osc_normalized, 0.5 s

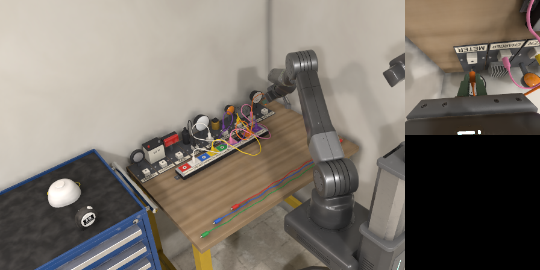R 760 -340 81, 67 -1 -74, 1 100 0, 13. Base. Camera -547 873 1205, 68 -42 -59, -58 -81 -9

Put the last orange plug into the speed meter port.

[0.016, -0.001, -0.054, 0.001, -0.016, 0.016, 0.99, 0.000, 0.000, 0.000]
